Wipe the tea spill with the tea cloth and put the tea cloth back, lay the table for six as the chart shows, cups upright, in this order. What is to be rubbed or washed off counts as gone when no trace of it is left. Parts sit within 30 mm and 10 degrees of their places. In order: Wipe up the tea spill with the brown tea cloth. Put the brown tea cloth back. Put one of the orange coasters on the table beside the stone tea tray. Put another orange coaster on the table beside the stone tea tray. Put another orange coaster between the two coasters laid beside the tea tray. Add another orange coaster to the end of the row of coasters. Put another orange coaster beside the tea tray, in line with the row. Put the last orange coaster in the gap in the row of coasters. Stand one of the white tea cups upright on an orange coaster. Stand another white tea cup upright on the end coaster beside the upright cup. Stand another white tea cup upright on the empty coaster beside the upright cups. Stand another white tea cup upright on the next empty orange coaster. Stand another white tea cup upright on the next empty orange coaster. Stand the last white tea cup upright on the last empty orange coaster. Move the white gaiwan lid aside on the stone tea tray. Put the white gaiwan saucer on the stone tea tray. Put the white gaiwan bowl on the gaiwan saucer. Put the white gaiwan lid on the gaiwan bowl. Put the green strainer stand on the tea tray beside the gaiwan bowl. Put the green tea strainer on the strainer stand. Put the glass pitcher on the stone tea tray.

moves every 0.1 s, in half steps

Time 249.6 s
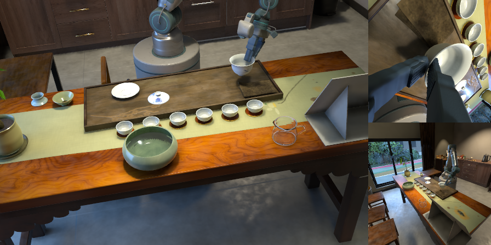C537 R549714633465589470433454442005e504600688

R365496490499534502500
R363496490499534502500
R367496488501532503500
R369496488501532503500
R370498489499532502500
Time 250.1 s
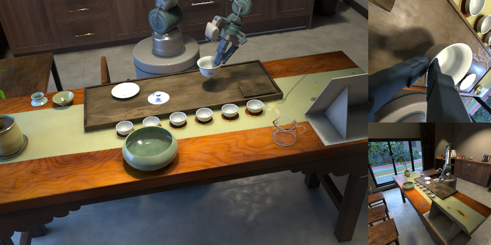C537 R516713630458589481419454463005e489595689

R366498490499534502500
R364496489499534502500
R367496489499534502500
R368496490499532502500
R369496490499532504500
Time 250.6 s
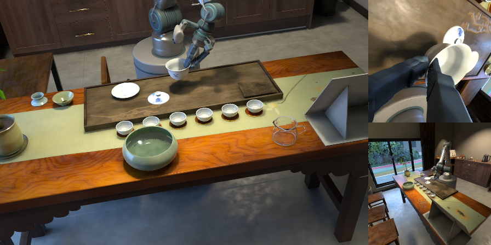C537 R483714627455589494412455487005e476592690

R370496489499532504500
R368498490500532504500
R368498490500532502500
R368498489500532502500
R369498488498534504500
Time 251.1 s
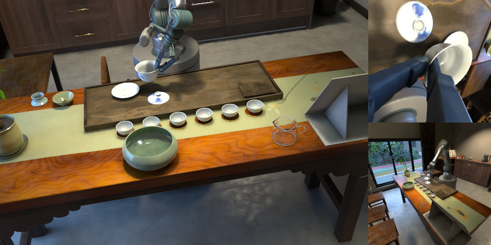C537 R451714625455589507412455512005e468592688

R373500489499532504500
R392510491499526504500
R416522493501520502500
R449528497499512504500
R474524498499506503500
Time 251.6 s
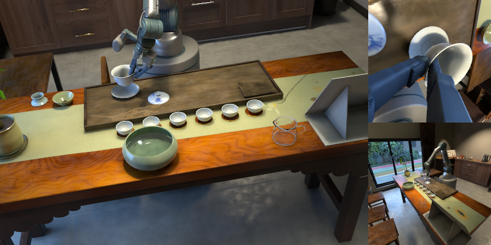C537 R427717623457589517416454530005e461594679

R492514501
hold
hold
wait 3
R503498503
hold
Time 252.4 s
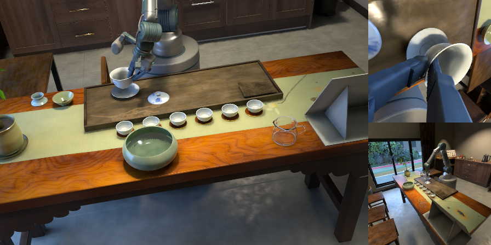C537 R425720622457589517417454532005e461595677

hold
hold
R503502501
R504508499
R504516499499500498500
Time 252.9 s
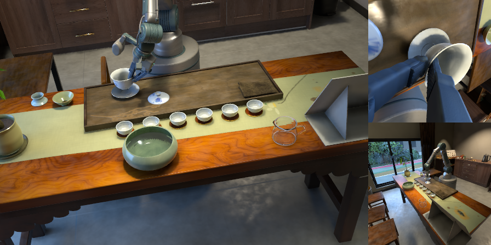C537 R426721622457589517417454531005e461595676

R504520499
R503522501499500498500
R503520501
R501512502
R501504502
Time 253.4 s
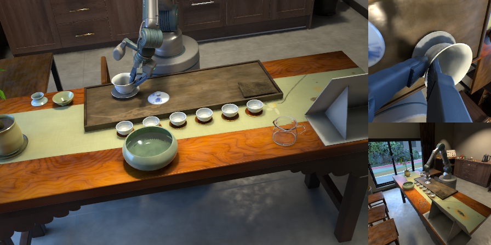C537 R426726621458589516417455531005e460597672

hold
R501498504500500500520
hold
hold
R501498502
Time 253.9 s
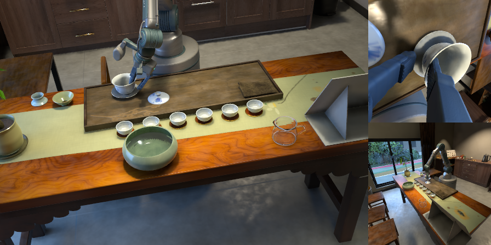C537 R426727622458589516416455531026e460597672

hold
hold
R501494502
R501488502
R504474500
R510460498499500498500
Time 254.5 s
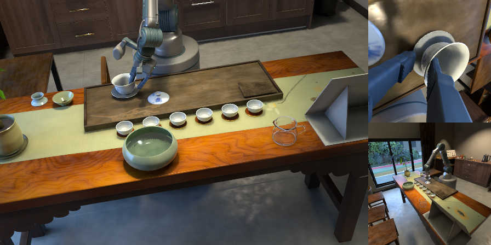C537 R427725622458589517417455531026e460596673

R521450494499502496500
R533448490498504494518
R555464481492510486500
R572484475490516478500
R582508473486520471500
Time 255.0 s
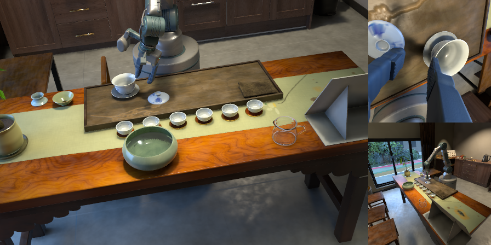C537 R437715618467593514415464538044e462594680

R580522473487520471500
R562522481489516477500
R539514488492510484500
R518506495
R507500500498502497500
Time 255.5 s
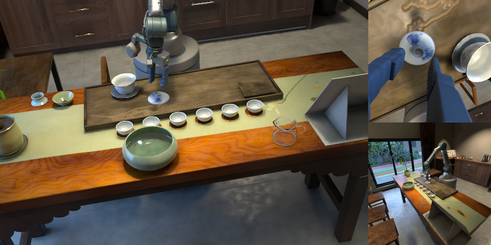C537 R450719613484598509415482550044e463594678

hold
R501498502
hold
R499504503
R500514504
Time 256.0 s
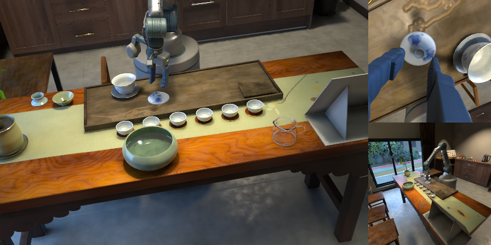C537 R450720613485598509416482551044e463595678

R500534504
R499554503
R499560503
R501550502
R504532502
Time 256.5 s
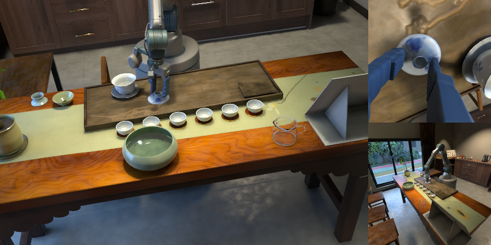C537 R450733613485598510416482551044e462598669

R504518500
R503506501
hold
hold
R501498502500500500470
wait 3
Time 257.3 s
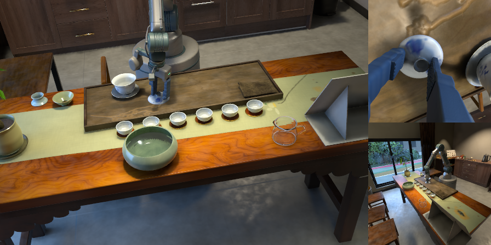C537 R451735612485598509416482550044e463599667

hold
hold
hold
hold
R501494502
R501490502
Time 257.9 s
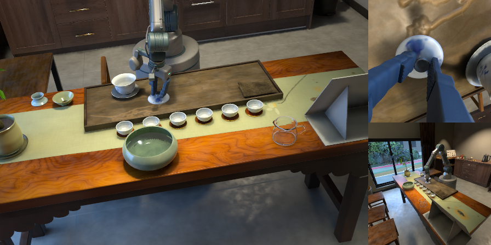C537 R451735612485598510416482550025e463599667

R501480502
R499468503
R499462503
R499466503
R502480503
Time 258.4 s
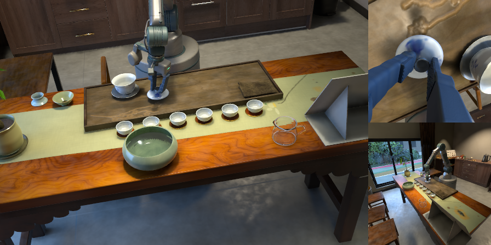C537 R451728612485598509416482550025e463597672

R501490502
hold
hold
hold
R501484502
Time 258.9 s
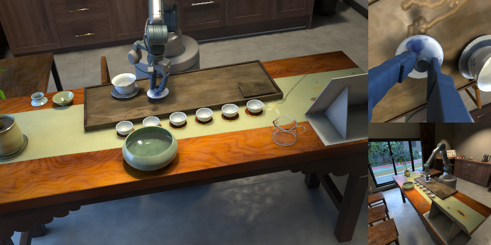C537 R451727612485598509416482550025e463596673

R499468503
R496444505499502498500
R486430508500504500500
R464432517500510500500
R439450527500516500500
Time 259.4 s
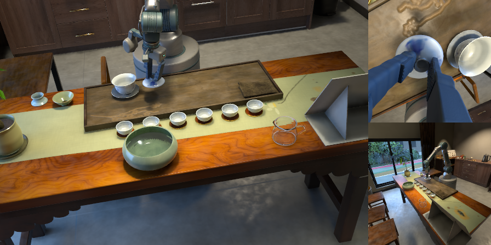C537 R447715614485598509417483553025e462593682

R413472538500524500500
R398488545501530502500
R394498549501530502500
R399504548501528502500
R419514540501524501500
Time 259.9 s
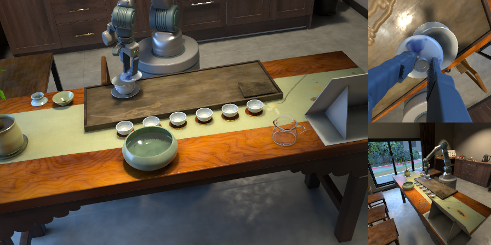C537 R421712625490599513433484572025e456592688

R441524529501518504500
R467528516
R487526510500502503500
R496518505
R500510503
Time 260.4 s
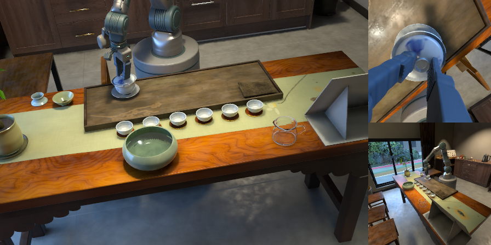C537 R415718628489598514437482576025e452593684

hold
R502500501500500500518
hold
hold
hold
R500498503
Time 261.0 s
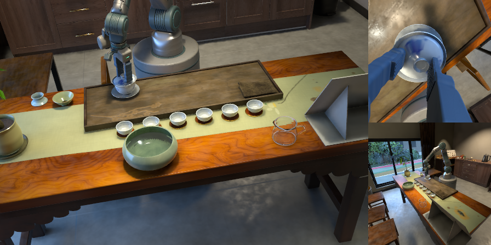C537 R415718628489598514437482576044e452594684

hold
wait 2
R500494503
R499488504
R499476504
R499462504
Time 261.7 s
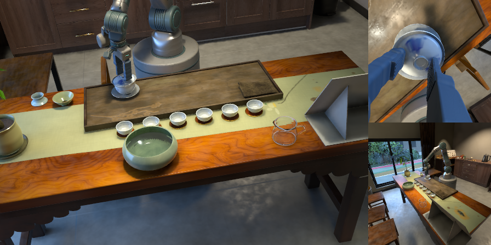C537 R415716628489598514437482576044e453593685

R496448502500502500500
R489440501498504499526
R466454503498508499500
R438476506498514499500
R409502509498520499500
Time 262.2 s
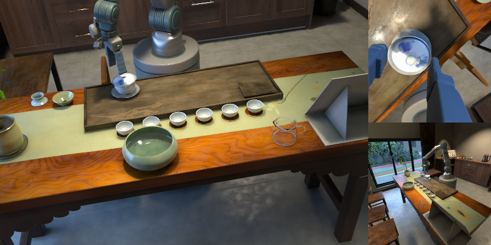C537 R408706628491599513442484580069e453592689

R392518512496524499500
R383526514496524499500
R380528515496524500500
R379528514496526500500
R380528515495526502500
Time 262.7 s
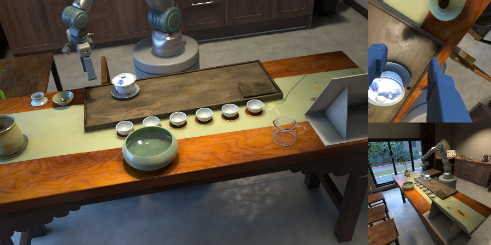C537 R377713631496599511462488592070e437597681

R381526514495526502500
R380528514495526502500
R379528513496526501500
R379528514496524501500
R377528513496524501500
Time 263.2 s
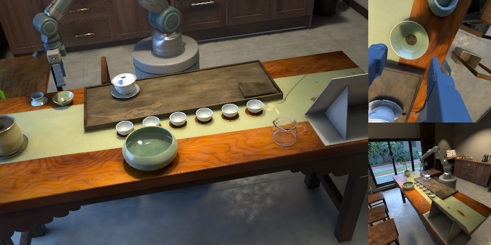C537 R346720634499600508482492598070e417607676

R377530513496526501500
R384528514496524501500
R400524511496522502500
R429516507498516502500
R456510504498510502500
